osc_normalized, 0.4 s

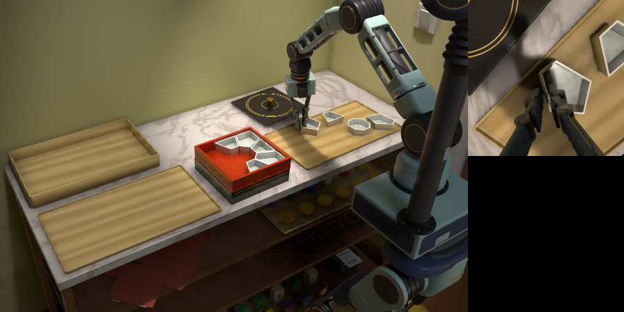R 594 -72 857, -4 -8 -100, -46 -89 9, 13. Base. Camera -617 995 1830, 69 -44 -58, -54 -84 1

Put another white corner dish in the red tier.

[0.001, 0.002, -0.022, 0.000, 0.000, 0.000, 1.00, 0.000, 0.000, 0.000]
